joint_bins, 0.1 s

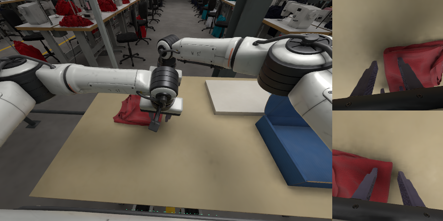R joints 98 -2 -107 54 -75 71 55, 582 46 852, 12 12 -99, -1 -99 -12, 51. L joints 88 18 -91 109 -112 96 -91, 456 48 856, 34 11 -93, 0 99 12, 51. Torso joints 289. Base. Head 3 49. Camera 148 4 1256, 66 3 -75, 5 -100 0

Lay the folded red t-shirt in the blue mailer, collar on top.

127 128 128 128 128 127 128 102 127 128 127 128 127 127 128 101 128 128 128 128 128 128
